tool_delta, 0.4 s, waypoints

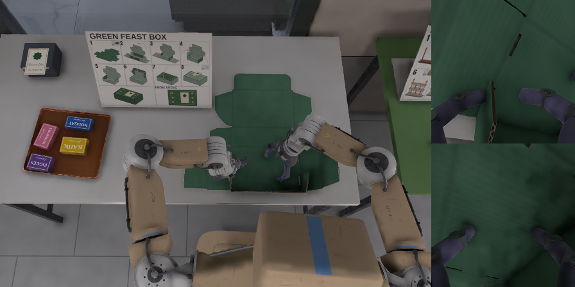R 215 1278 378, -25 96 -12, 40 -1 -92, 76, tips 0 -46 146, 0 46 147. L 69 1267 357, 21 96 18, 85 -27 46, 38, tips 0 27 130, 0 -27 130. Base. Camera 1297, 1 94 34, 100 -1 0

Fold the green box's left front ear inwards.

R503501510501500500501t500497500i500496502 L453534510500501550510t500501500i500492502 B500500500
